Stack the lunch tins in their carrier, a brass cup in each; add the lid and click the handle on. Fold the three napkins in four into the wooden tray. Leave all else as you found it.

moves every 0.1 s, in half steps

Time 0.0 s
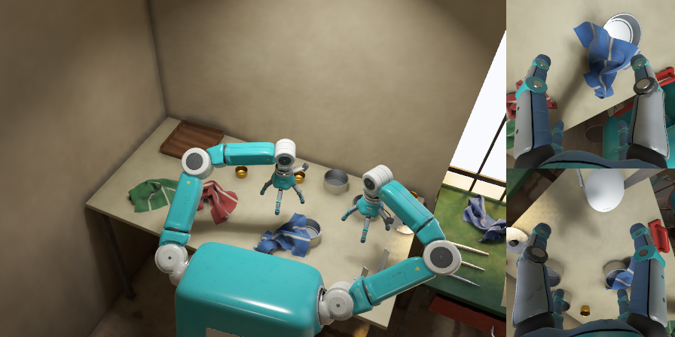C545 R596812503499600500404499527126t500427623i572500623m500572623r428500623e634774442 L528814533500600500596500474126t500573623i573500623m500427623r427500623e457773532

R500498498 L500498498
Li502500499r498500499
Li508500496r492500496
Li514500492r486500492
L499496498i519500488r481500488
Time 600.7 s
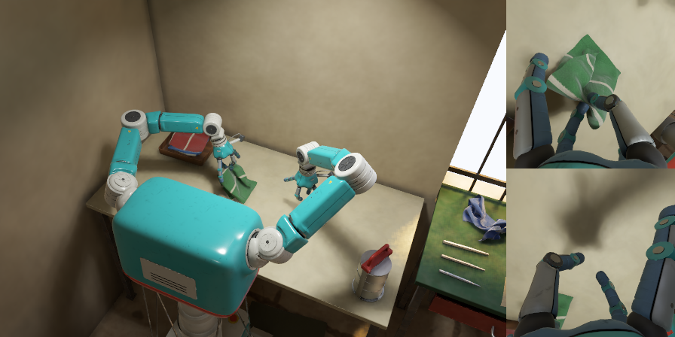C545 R550832551500600499430499429027t500479623i597500608m500520623r404500609e577744493 L477837591529595487587468462000t500503623i575500622m500489622r425500622e390785593

L473532508500500498500
L475534509500500498500
L475534509
L475534509499500498500
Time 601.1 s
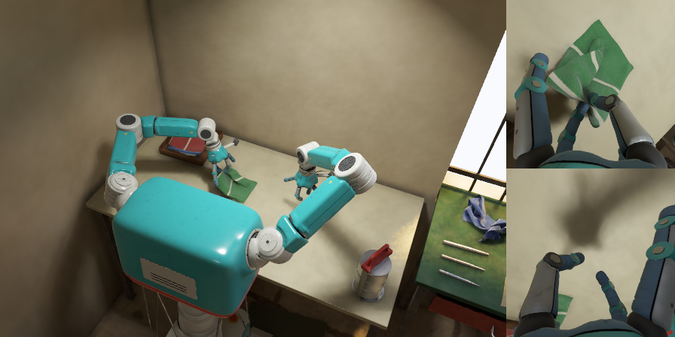C545 R550832551500600499430499429027t500479623i597500608m500520623r404500609e577744493 L472845594530595487587467462000t500503623i575500622m500489622r425500622e385789593

L475534509
L475532509
L477528509500500498500
L480524506
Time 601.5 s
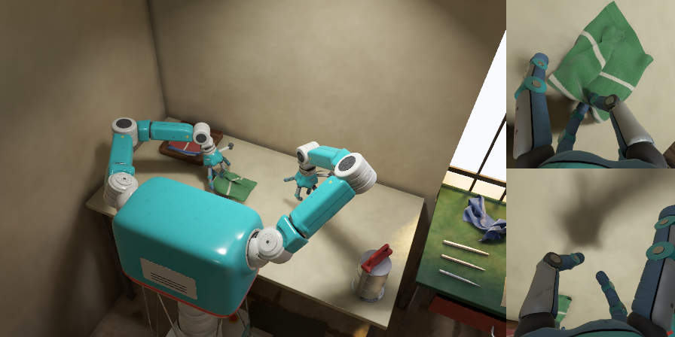C545 R550832551500600499430499429027t500479623i597500608m500520623r404500609e577744493 L467853596531594486586466462000t500503623i575500622m500489622r425500622e380793592

L485520505
L491512504
L496504501
hold
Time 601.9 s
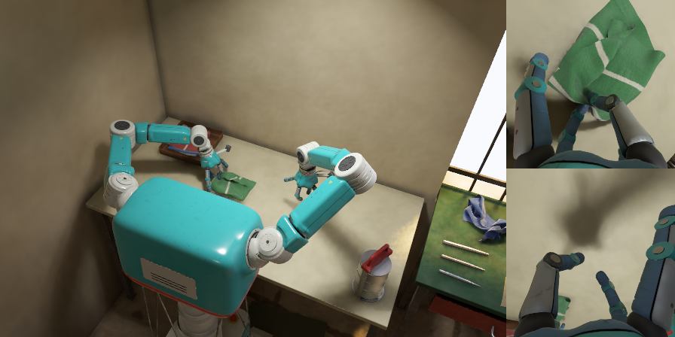C545 R550832551500600499430499429027t500479623i597500608m500520623r404500609e577744493 L465856597531594486586466462000t500503623i575500622m500489622r425500622e378795592

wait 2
Lt500493495i502500499m500512493r498500499
Lt500503498i510500494m500503497r490500495
Lt500515500i514500492m500493500r484500490
Lt500518501i518500488m500489501r486500491
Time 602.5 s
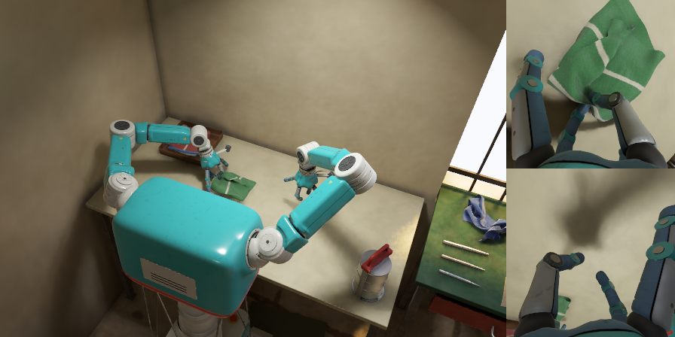C545 R550832551500600499430499429027t500479623i597500608m500520623r404500609e577744493 L465856597531594486586466462004t500507622i583500618m500490621r417500618e378794592

Lt500516501m500488502r489500492
Lt500508500i508500493r492500494
Lt500502500i504500497m500497501
hold
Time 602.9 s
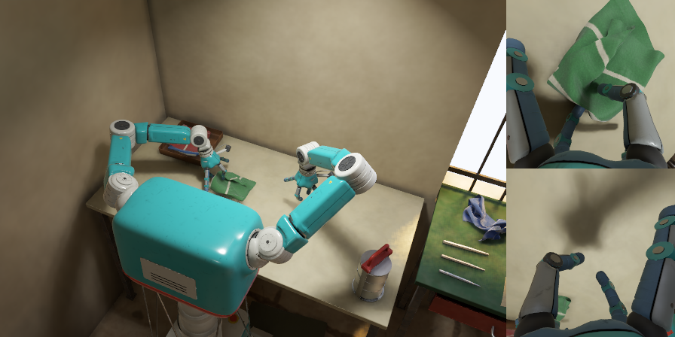C545 R550832551500600499430499429027t500479623i597500608m500520623r404500609e577744493 L465856597531594486586466462030t500522623i596500608m500478623r404500609e378794592

hold
hold
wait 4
L496490499
L494482501
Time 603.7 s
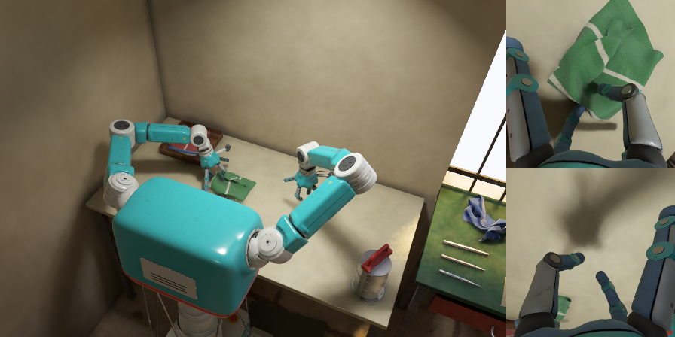C545 R550832551500600499430499429027t500479623i597500608m500520623r404500609e577744493 L464855597531594486586466462030t500522623i596500608m500478623r404500609e378794592

L491472502
L489466504
L486460505
L487458503500498500500
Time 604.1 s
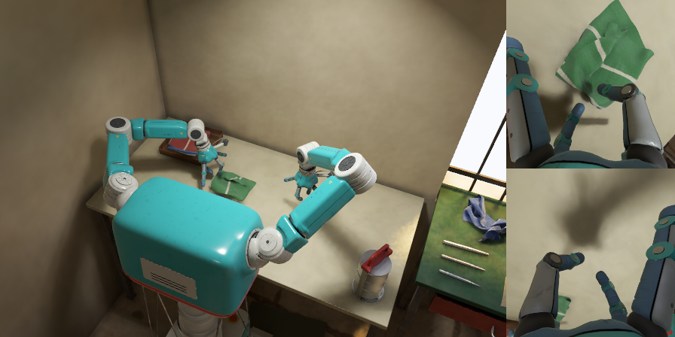C545 R550832551500600499430499429027t500479623i597500608m500520623r404500609e577744493 L462848598531594486586466462030t500522623i596500608m500478623r404500609e375791591

L491464502499488504500
L494472501498478508500e500472500
L496478499499472512500
L496478499499470512500
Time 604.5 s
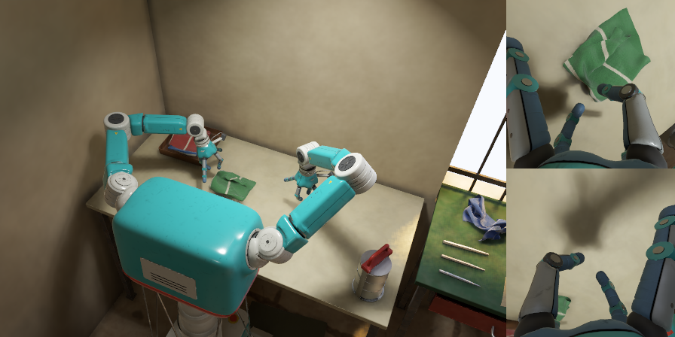C545 R550832551500600499430499429027t500479623i597500608m500520623r404500609e577744493 L461843599527596490593471478030t500522623i596500608m500478623r404500609e375785591

L498478500499468512500
L498480500499468512500
L498480500499470512500
L498478500499470512500
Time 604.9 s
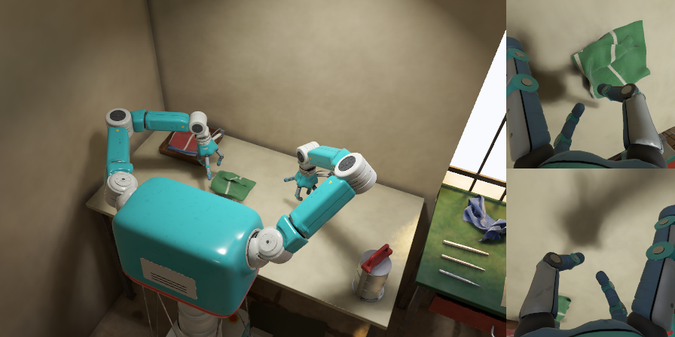C545 R550832551500600499430499429027t500479623i597500608m500520623r404500609e577744493 L460839599520598495598480501030t500522623i596500608m500478623r404500609e378781592

L498478500499470512500
L498478500499470512500
L496478499499470512500
L497480497499470512500
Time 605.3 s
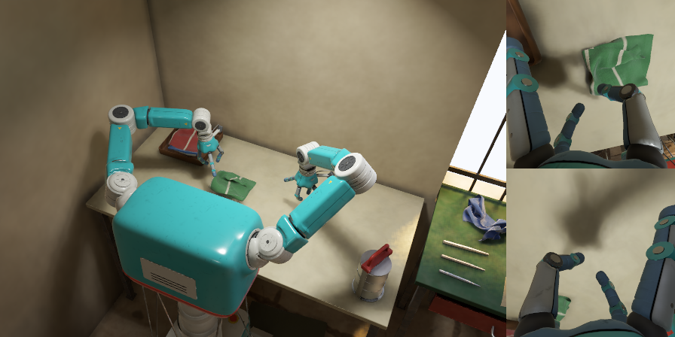C545 R550832551500600499430499429027t500479623i597500608m500520623r404500609e577744493 L459834599512599498597489524030t500522623i596500608m500478623r404500609e381777592

L499480498499470512500
L498478500499470512500
L498480501499472512500
L498484500500476510500
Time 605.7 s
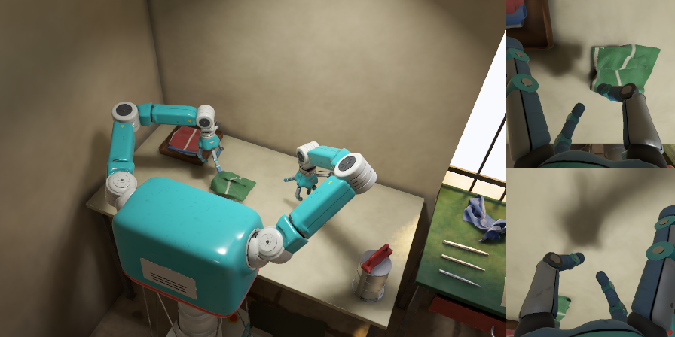C545 R550832551500600499430499429027t500479623i597500608m500520623r404500609e577744493 L459831599503600500590497544030t500522623i596500608m500478623r404500609e385774592

L500486498501484506500
L499490498501490504500
L498494500500494502500
hold
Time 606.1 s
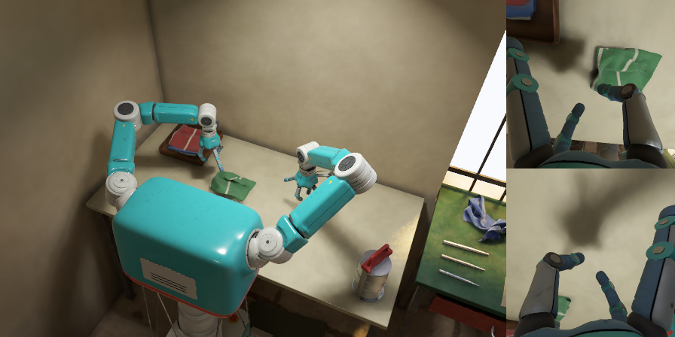C545 R550832551500600499430499429027t500479623i597500608m500520623r404500609e577744493 L459829600500600500586500551030t500522623i596500608m500478623r404500609e387772592

hold
hold
L507500496500498500500
L514504493500494500500
L522508493502488500500
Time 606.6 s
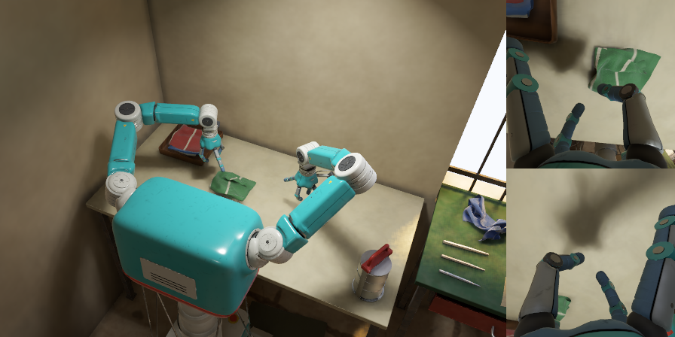C545 R550832551500600499430499429027t500479623i597500608m500520623r404500609e577744493 L460830599500600499585500552030t500522623i596500608m500478623r404500609e388773592

L527512492502486500500
L531514489500484500500
L534514487500482500500
L536514488500482500500
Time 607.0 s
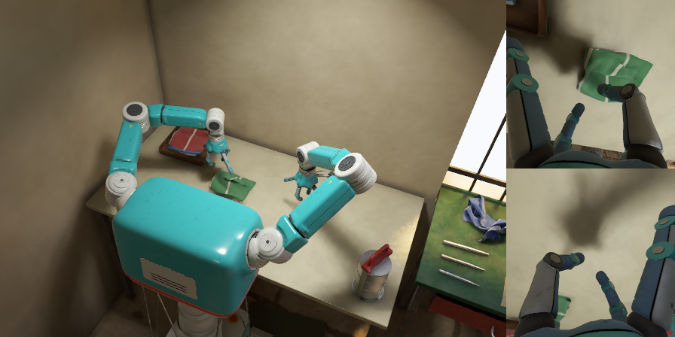C545 R550832551500600499430499429027t500479623i597500608m500520623r404500609e577744493 L467834597500600500578500562030t500522623i596500608m500478623r404500609e395775593

L536514488500482500500
L535516490500482500500
L535516490500482500500
L535514490500482500500
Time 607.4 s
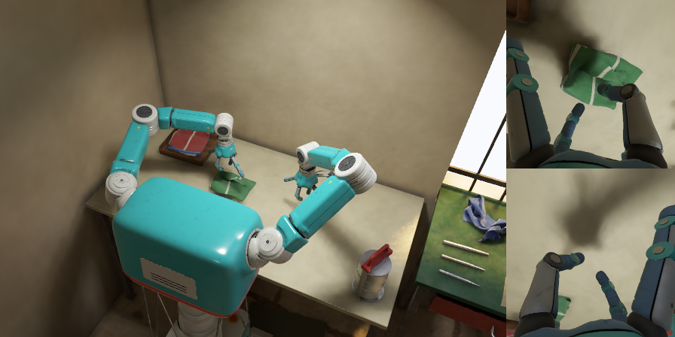C545 R550832551500600499430499429027t500479623i597500608m500520623r404500609e577744493 L475838595500600500569500572030t500522623i596500608m500478623r404500609e403777592

L534514487500482500500
L534514487502482500500
L533514489502484500500
L535514490500484498500
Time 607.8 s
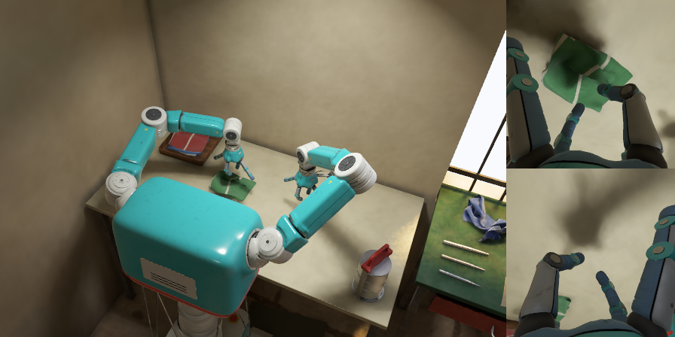C545 R550832551500600499430499429027t500479623i597500608m500520623r404500609e577744493 L483841593499600500559500581030t500522623i596500608m500478623r404500609e411779591

L533514489500482498500
L531514489500484500500
L527510490500486500500
L520508492500490500500
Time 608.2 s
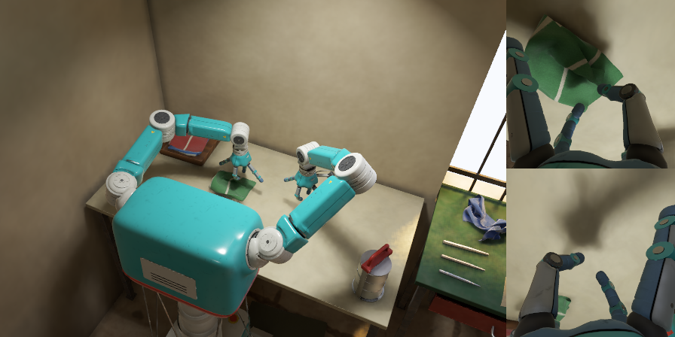C545 R550832551500600499430499429027t500479623i597500608m500520623r404500609e577744493 L490845591500600500548500588030t500522623i596500608m500478623r404500609e418781589

L514504495500494500500
L505500497500496500500
L500498498
hold
hold
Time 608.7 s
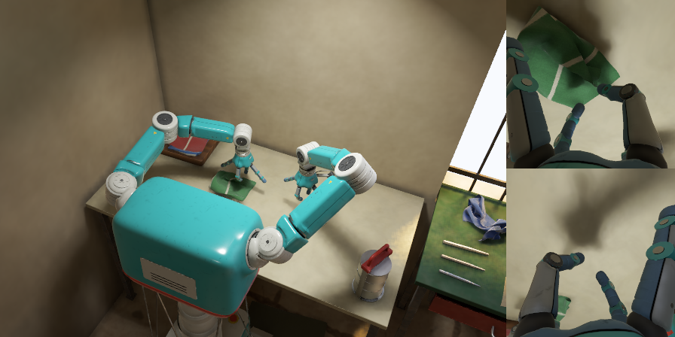C545 R550832551500600499430499429027t500479623i597500608m500520623r404500609e577744493 L491846590500600500545500589030t500522623i596500608m500478623r404500609e420782589

L502500499t500497500m500503500
L504504499t500495498i499500501m500508497
L508510500t500497500i499500500m500503500
L512512503t500494498i499500501m500510496r501500501
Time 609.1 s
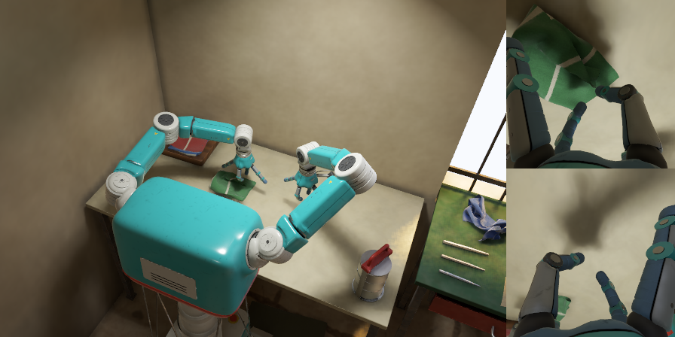C545 R550832551500600499430499429027t500479623i597500608m500520623r404500609e577744493 L493847591500600500545500589021t500518622i596500609m500483622r404500609e421783588

L514514503500498500500t500500501i501500499m500499501r500500499
L514514503m500498501
L512512503
L512512501r497500497
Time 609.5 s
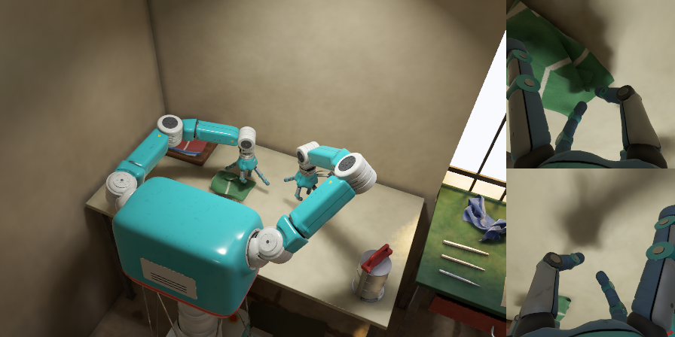C545 R550832551500600499430499429027t500479623i597500608m500520623r404500609e577744493 L496851592500600500545500589021t500517623i595500610m500483623r406500611e425785587

L514514501502498499500r497500497
L512514503t500501500
L508510502
L506504499
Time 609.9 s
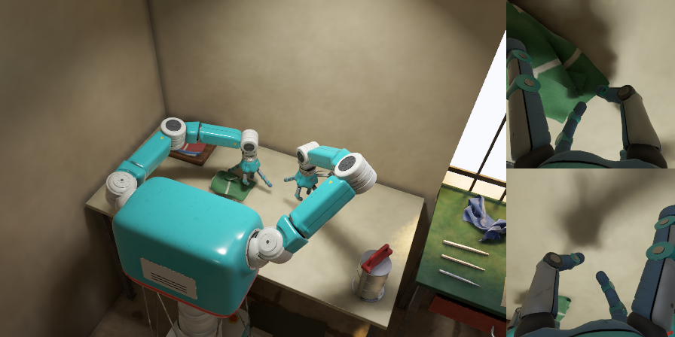C545 R550832551500600499430499429027t500479623i597500608m500520623r404500609e577744493 L498854592500600501544499590022t500518623i595500610m500482623r407500611e427788586

hold
hold
L498496500
hold
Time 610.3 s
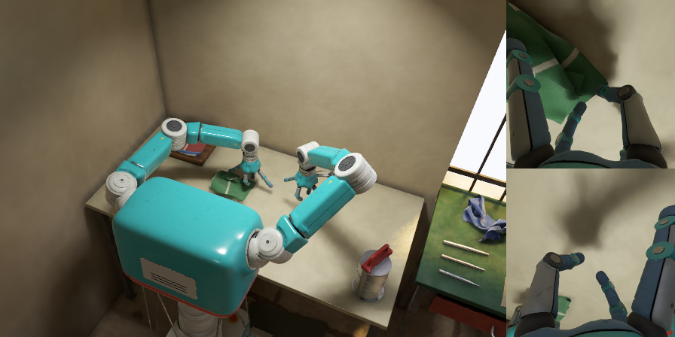C545 R550832551500600499430499429027t500479623i597500608m500520623r404500609e577744493 L499854592500600501544499590023t500518623i595500610m500482623r407500611e428788586

hold
hold
L500502498
L500508498498500500500
L499516498
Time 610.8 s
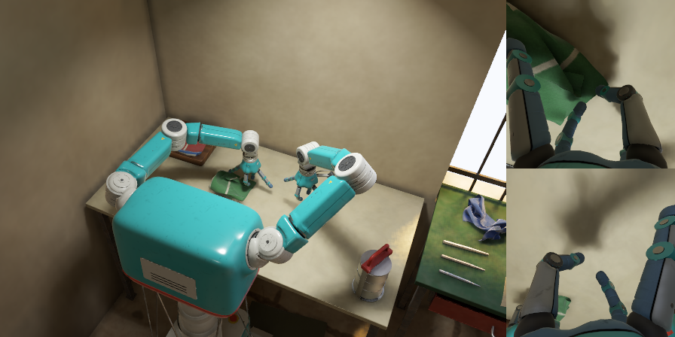C545 R550832551500600499430499429027t500479623i597500608m500520623r404500609e577744493 L499856592500600500544500590023t500518623i595500610m500482623r407500611e428789586

L498520500
L498518500500498500500
L500510498
L500502498
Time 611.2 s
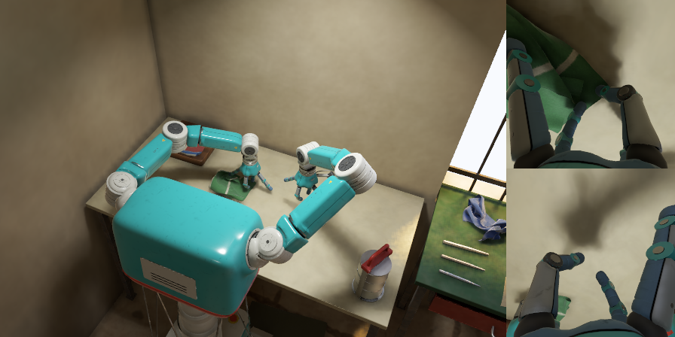C545 R550832551500600499430499429027t500479623i597500608m500520623r404500609e577744493 L499860592500600499543500590023t500518623i595500610m500482623r407500611e428791585

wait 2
L498498500
L498500500
L498504500
L500504498
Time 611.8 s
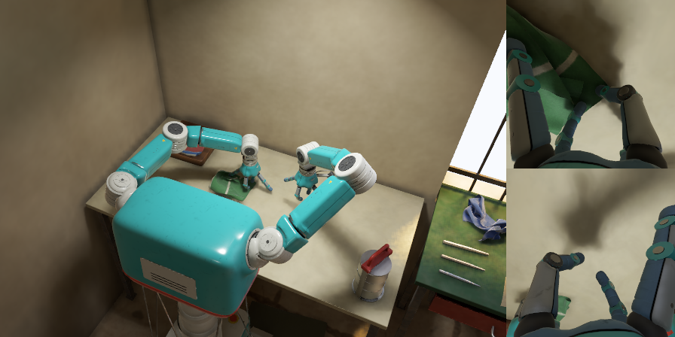C545 R550832551500600499430499429027t500479623i597500608m500520623r404500609e577744493 L498860592500600500543500590023t500518623i595500610m500482623r407500611e428791585

L500504498
L500504498
hold
L499504498
Lm500499501
Lt500501501
Lm500498501
hold
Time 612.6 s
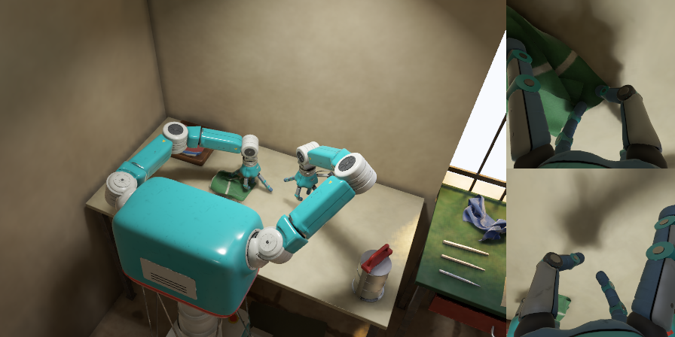C545 R550832551500600499430499429027t500479623i597500608m500520623r404500609e577744493 L499861592500600500543500590022t500518623i595500610m500482623r407500611e428792585

Lt500501501
hold
Lm500498501
hold
Lm500497501
Lt500496501m500504501r497500497
Lt500496500m500504500
Lt500495500m500505500
Lt500495500m500505500
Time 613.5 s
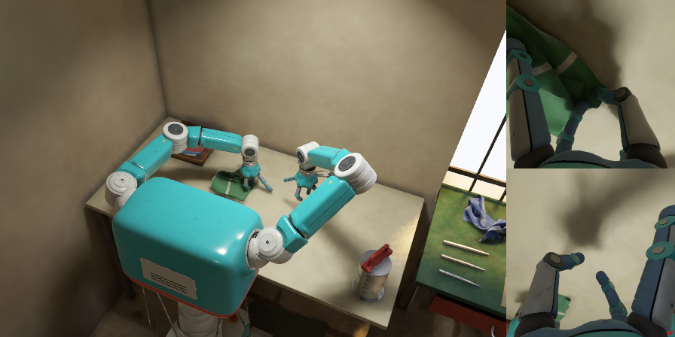C545 R550832551500600499430499429027t500479623i597500608m500520623r404500609e577744493 L499861592500600500543500590014t500513623i595500610m500486623r407500612e428792585

Lt500496500m500504500
Lt500496500m500504500
Lt500496500m500504500
Lt500496501m500504501
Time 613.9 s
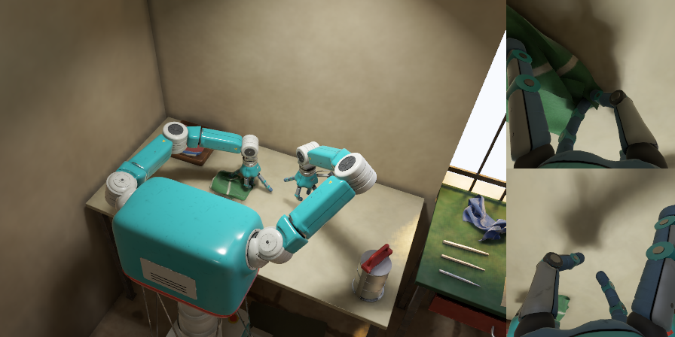C545 R550832551500600499430499429027t500479623i597500608m500520623r404500609e577744493 L499861592500600500543500590004t500508623i595500610m500490623r407500612e428792585

Lt500496500m500504500
Lt500496498i501500499m500507497r497500497
Lt500486491i499500501m500520487r499500499
L498504500t500479485i496500503m500530477r501500501
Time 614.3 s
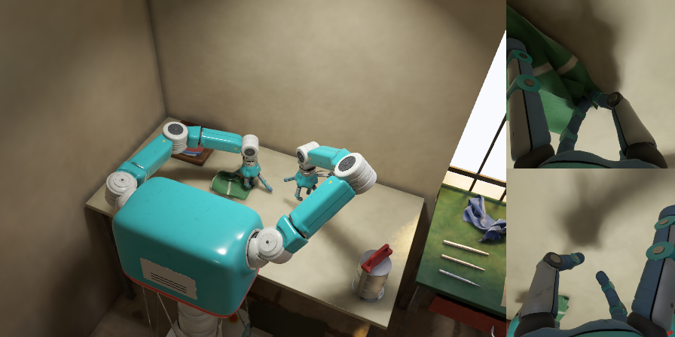C545 R550832551500600499430499429027t500479623i597500608m500520623r404500609e577744493 L499861592500600500543500590000t500505623i595500610m500493623r408500612e428792585

Lt500479485i494500505m500530476r504500503
L499502498t500479485i494500505r504500503
L499504498i495500504r505500503
Li495500503r505500503
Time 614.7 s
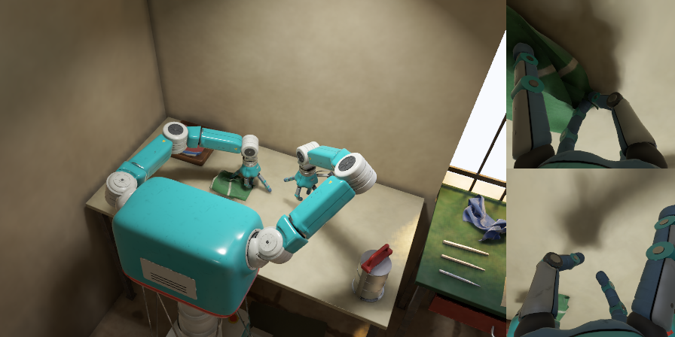C545 R550832551500600499430499429027t500479623i597500608m500520623r404500609e577744493 L499861592500600500543500590000t500505622i589500615m500493622r412500616e428792585

Lr505500503
Li498500501r506500503
Li495500503r506500503
L498506500i494500503r505500503
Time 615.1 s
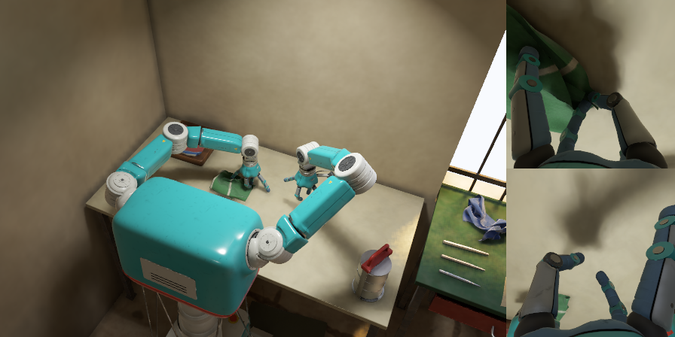C545 R550832551500600499430499429027t500479623i597500608m500520623r404500609e577744493 L499861592500600500543500590000t500504622i584500617m500493622r419500619e428792585

Lr505500503
L498504500i496500502r504500502
Li495500502r502500501
hold
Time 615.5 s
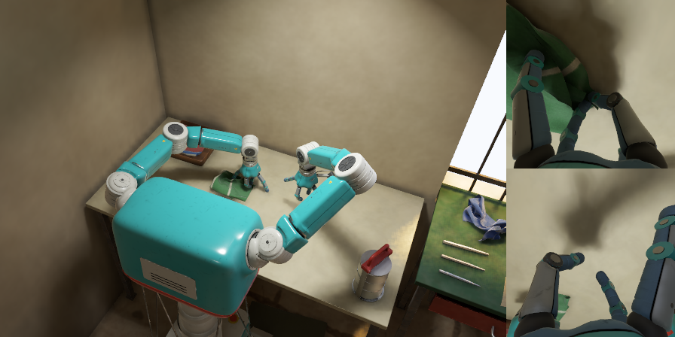C545 R550832551500600499430499429027t500479623i597500608m500520623r404500609e577744493 L499861592500600500543500590000t500504622i579500620m500493622r424500622e428792585

Lr501500500
hold
hold
L498498500
L498492500
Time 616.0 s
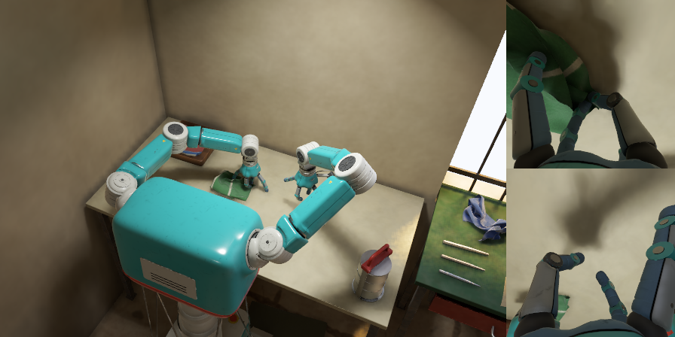C545 R550832551500600499430499429027t500479623i597500608m500520623r404500609e577744493 L498861592500600500543500590000t500505622i577500621m500493622r425500622e428792585

L498482500
L498470500500502500500
L496466499
L494466499
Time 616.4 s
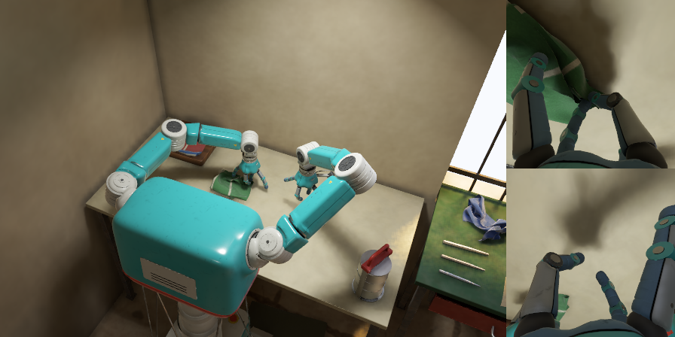C545 R550832551500600499430499429027t500479623i597500608m500520623r404500609e577744493 L498855592500600500544500590000t500505622i576500621m500493622r425500622e427789586

L492468500
L487468503
L485468505
L482470506
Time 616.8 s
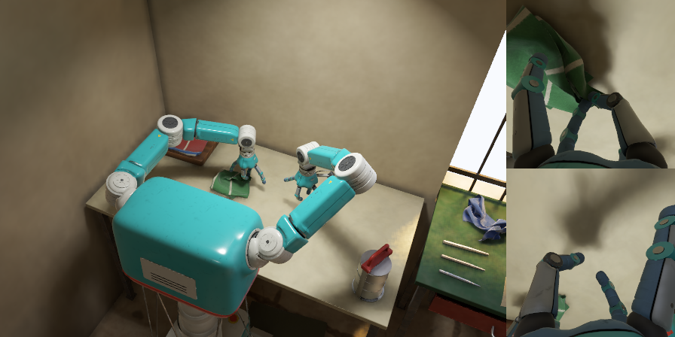C545 R550832551500600499430499429027t500479623i597500608m500520623r404500609e577744493 L495849594500600500544500590000t500505622i576500621m500493622r425500622e425785587

L480472506
L481474504
L482472506
L482472506
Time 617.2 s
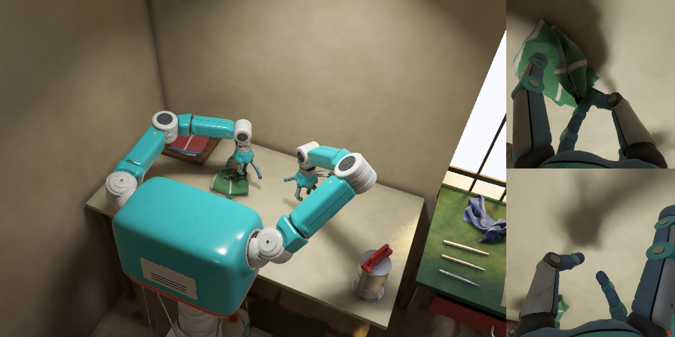C545 R550832551500600499430499429027t500479623i597500608m500520623r404500609e577744493 L491843595500600500544500590000t500505622i576500621m500493622r425500622e420782589

L480472506
L480472506
L483474504
L485478503
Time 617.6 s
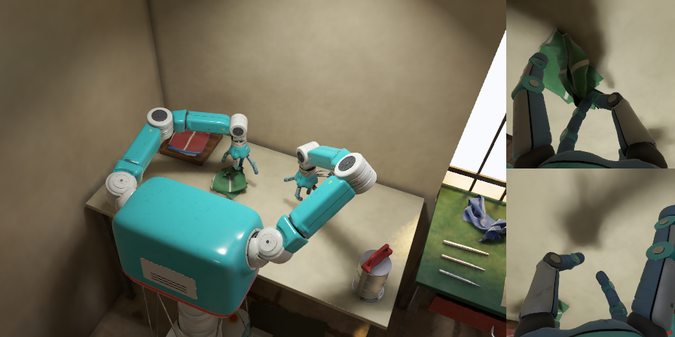C545 R550832551500600499430499429027t500479623i597500608m500520623r404500609e577744493 L487838596500600499544500590000t500505622i576500621m500493622r425500622e416779590

L489482502
L493486503
hold
hold
